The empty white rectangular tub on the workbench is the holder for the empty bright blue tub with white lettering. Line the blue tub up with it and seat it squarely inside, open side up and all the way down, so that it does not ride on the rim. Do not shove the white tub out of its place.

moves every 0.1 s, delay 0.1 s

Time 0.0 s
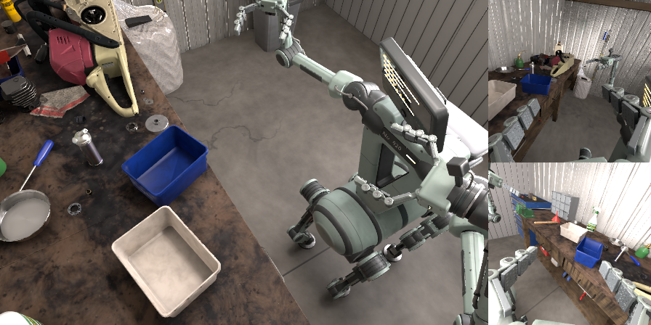C555 R511651460471530409405502531116e544716525 L564640353430518569560461570116e624706279

hold
R500497500 L500497500
R500491500e500491500 L500491500e500491500
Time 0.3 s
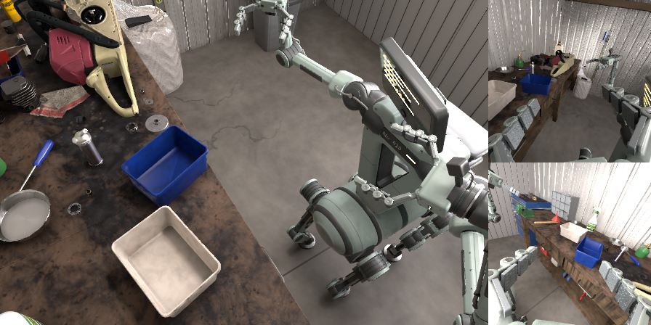C555 R511651460471530409405502531116e544715526 L564640353430518569560461570116e624706279

R500483500e500483500 L500483500e500483500
R500477500e501477501 L501477500e499477500
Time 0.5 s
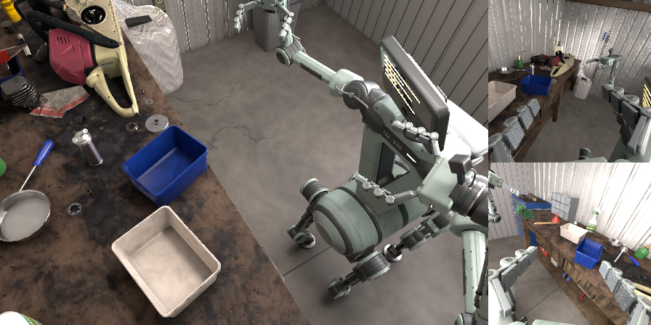C555 R511647460471530409405502531116e544711526 L564636353430518569560461570116e624702279

R500476500e501476501 L500477500e499477500
R500477500e500477501 L500478500e500478501
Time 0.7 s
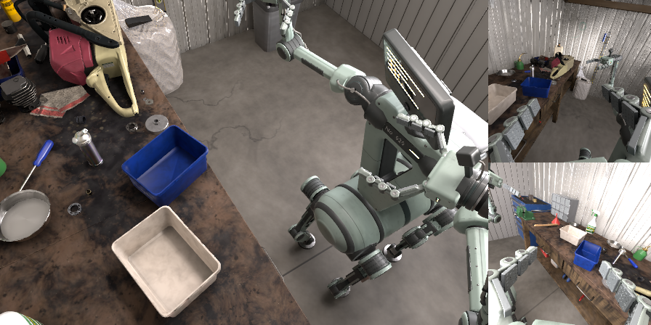C555 R511641460471530409405502530116e544706526 L564630353430518569560461570116e624697279

R500481500e500481500 L500481500e500481500
R500482500e500482500 L500481500e500481500
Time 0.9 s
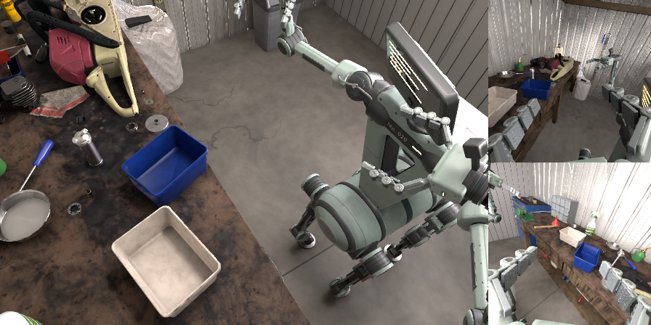C555 R511637460471530409405502530116e545701526 L564626353430518569560461570116e624692279

R500484500e499484499 L500483500e500483500
R500490500e498491497 L500490500e502489500
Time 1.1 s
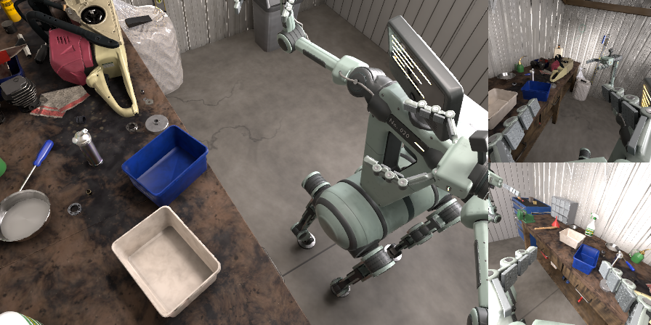C555 R511633460471530409405502530116e544698526 L564622353430518569560461570116e624688279

hold
hold
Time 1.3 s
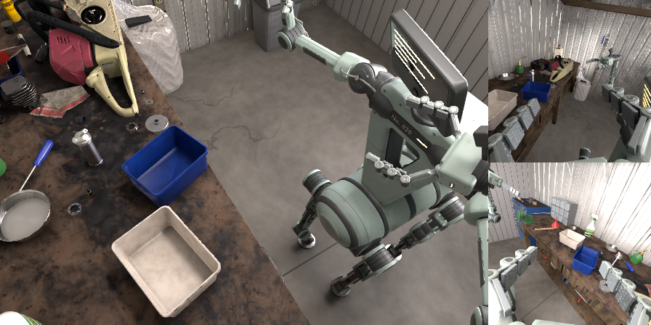C555 R511632460471530409405502531116e544697525 L564621353430518569560461570116e624687279

hold
hold
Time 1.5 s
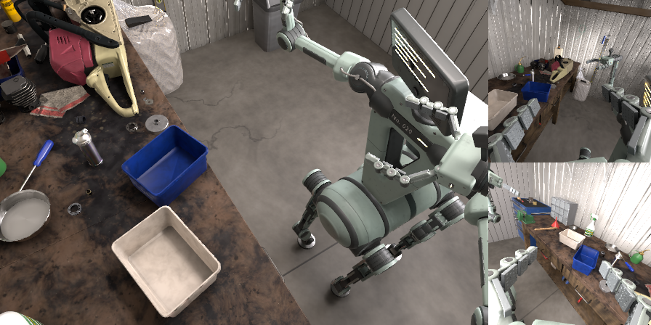C555 R510632460471530409405502531116e544697525 L564621353430518569559461570116e624687279

hold
hold
R499501500500500499500
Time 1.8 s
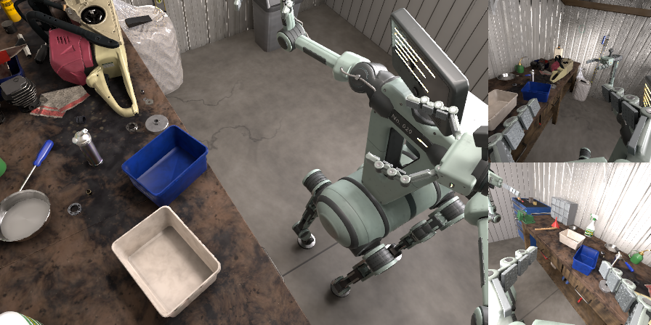C555 R511632460471530409405502531116e544697525 L564621353430518569560461570116e624687279

R497502499500500498500
R495504497499500496500
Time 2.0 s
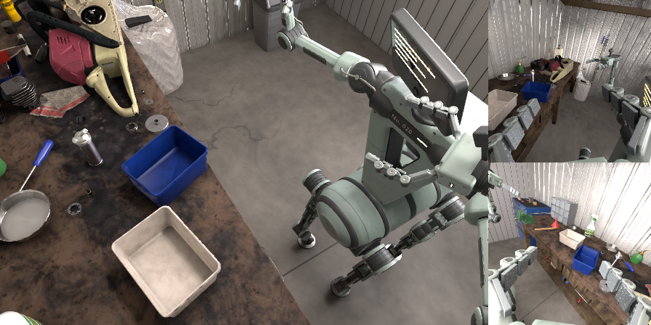C555 R510632460472530409405503531116e544697525 L564621353430518569560461570116e624687279

R493506496499501494500e496504496
R492508495500501493500e493504494
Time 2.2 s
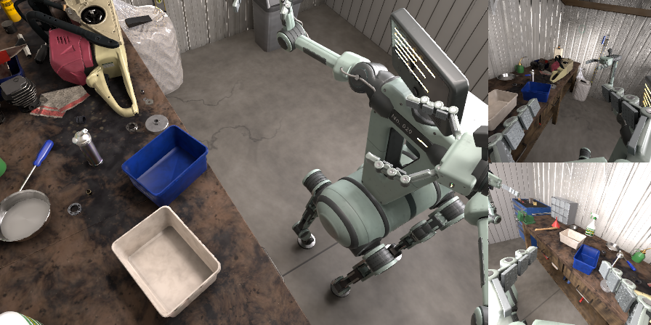C555 R509634459473530409405507531116e543698525 L564621353430518569560461570116e624687279

R490509493500501492500e493503494
R488511491499501490500e494504494
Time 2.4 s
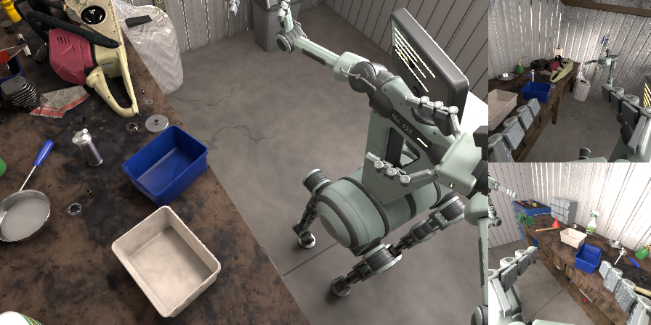C555 R507635458474532409406512531116e542698523 L564621353430518569560461570116e624687279

R488513489499501489500e493504493
R487514487500501487500e491505491
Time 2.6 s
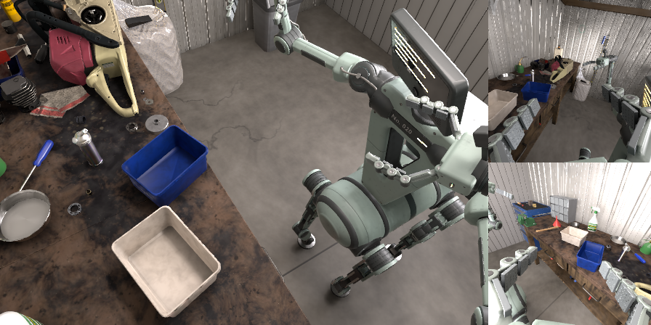C555 R504638456476533409407520532116e540700522 L564621353430518569560461570116e624687279

R486515485500501486500e490504490
R485517482501501486500e489503489
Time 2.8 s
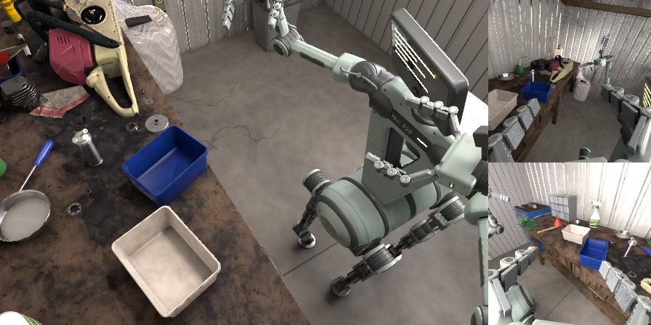C555 R501641453479536409410530533116e538700520 L564621353430518569560461570116e624687279

R486518479502501485500e488502488
R486518476502501484500e487503486
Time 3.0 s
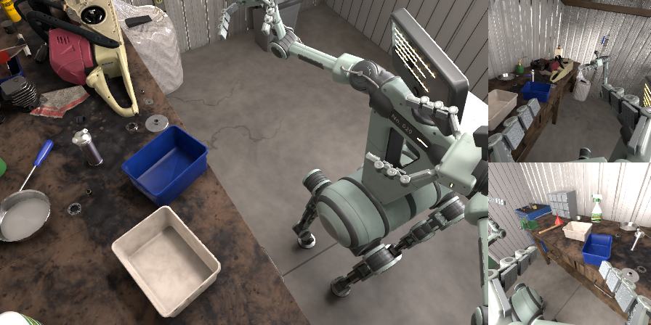C555 R498645448483539410414539533116e535701517 L564621353430518569560461570116e624687279

R487519473503501483500e486503484
R488520470504502483500e485500483
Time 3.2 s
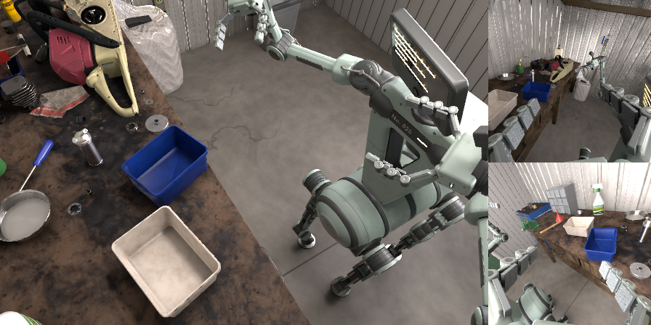C555 R495649443487543410420550535116e532701514 L564621353430518569559461570116e624687279

R490521467505502484500e485499482
R492521465507502484500e484498480
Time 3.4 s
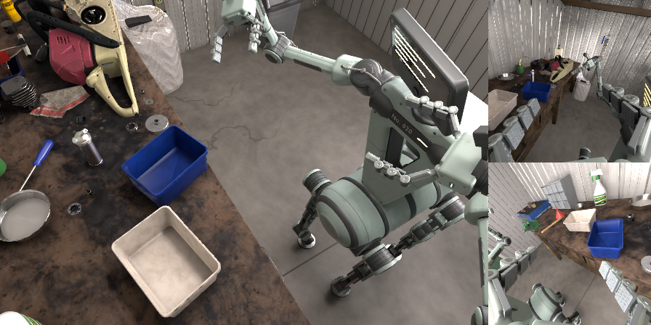C555 R492654436492547412428558538116e529701510 L564621353430518569559461570116e624687279

R493521464508503484500
R495521463509504484500
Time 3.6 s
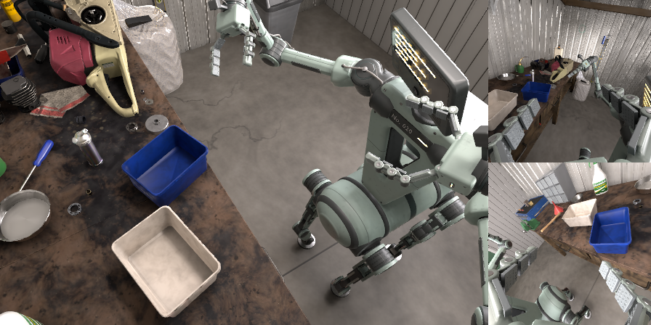C555 R491659428497553415437565542116e525700505 L564621353430518569559461570116e624687279

R497521462511504485500e486490481
R499521462512505487500e486486480
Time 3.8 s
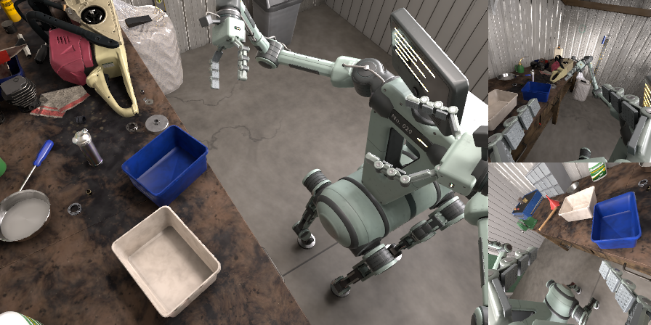C555 R490664419502560420446568549116e521697500 L564621353430518569559461570116e624687279

R500521463513506489500e486485478
R502521465514507490500e487483478
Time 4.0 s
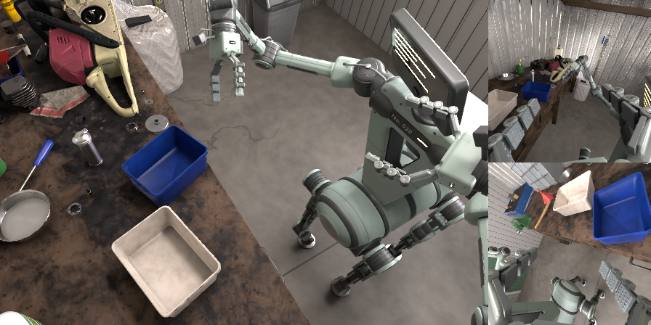C555 R489668411505567426455568558116e518694495 L564621353430518569559461570116e624687279

R502520468515508491500e489480480
R502520470516510493500e490476480
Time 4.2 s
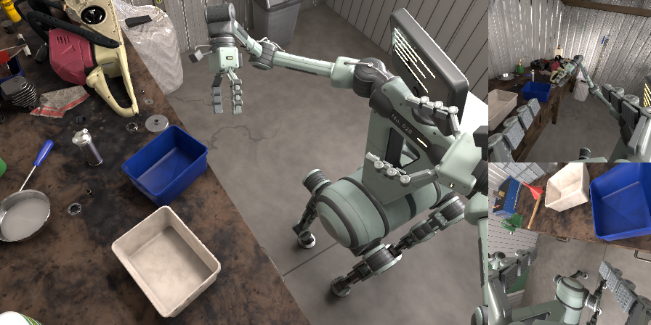C555 R490673403507575434464563568116e515689490 L564621353430518569559461570116e624687279

R501519474517511495500e491476480
R500518478517512497500e494475481
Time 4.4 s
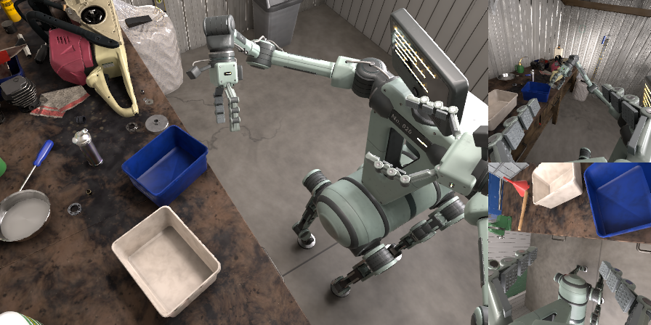C555 R490678397506583444473555579116e513684485 L564621353430518569559461570116e624687279

R499518482517513499500e495475481
R497516487516514501500e497474483
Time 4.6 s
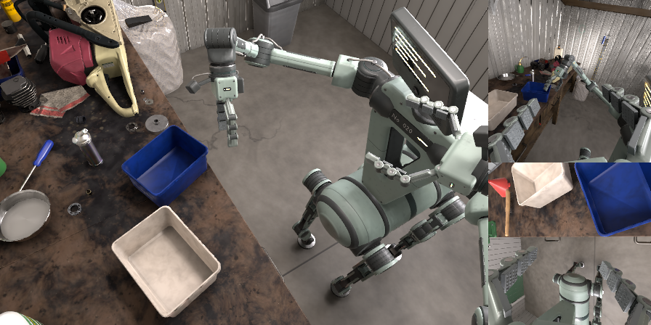C555 R490682392504589455482545588116e512678481 L564621353430518569560461570116e624687279

R494514491516515503500e499472484
R492511496515516505500e501470486
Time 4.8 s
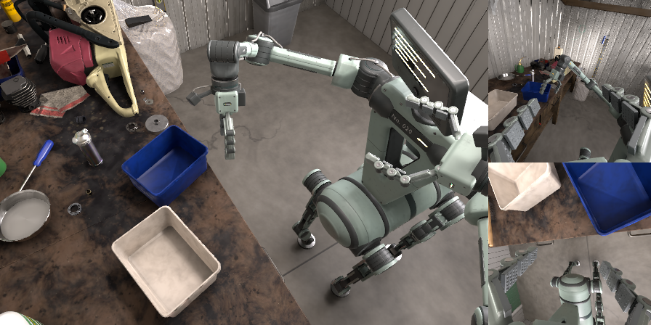C555 R489685389498594467492533594116e512672477 L564621353430518569559461570116e624687279

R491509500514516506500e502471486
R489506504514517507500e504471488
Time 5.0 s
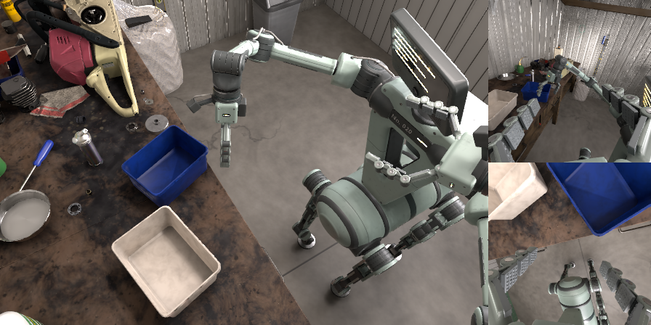C555 R487688389491597479503521598116e512665474 L564621353430518569560461570116e624687279

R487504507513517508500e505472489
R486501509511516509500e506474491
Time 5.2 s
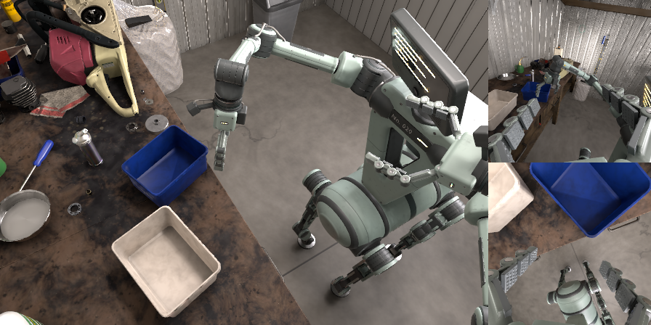C555 R484689390484598492515511598116e513659471 L564621353430518569560461570116e624687279

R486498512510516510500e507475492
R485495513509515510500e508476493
